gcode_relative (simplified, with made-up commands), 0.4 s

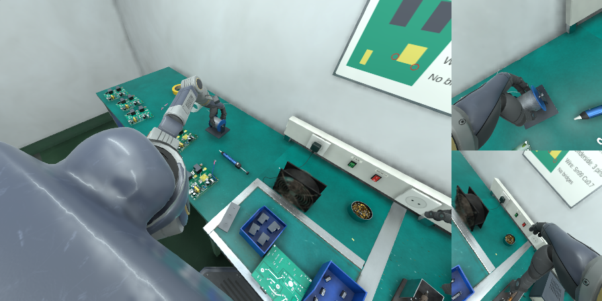R 459 -193 273, 15 7 -99, 89 42 17, 96, tips 15 -22 117, 21 116 118, 4 116 120, -13 117 116, -27 111 98. L 536 570 107, -10 -15 -98, -99 -6 11, 41, tips 15 -17 124, 24 -73 125, 6 -73 125, -10 -43 56, -22 -42 51. Base. Head 46 49. Camera 89 58 683, 45 46 -76, 71 -70 0

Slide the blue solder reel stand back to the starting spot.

T2 G91 G1 X-1.3 Y0.7 Z-35.4 A0.0 B0.0 C0.0 S26.9
